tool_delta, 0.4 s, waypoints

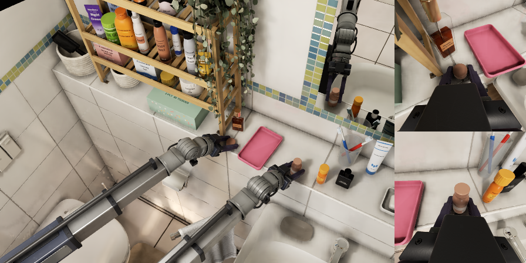R 220 1359 722, 61 56 57, 68 0 -73, 35. L -4 1378 853, 61 64 47, 61 0 -79, 37. Camera 1393, -8 83 55, 100 9 0

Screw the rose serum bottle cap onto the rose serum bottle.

R501500497500502500483 L501500496500502500481
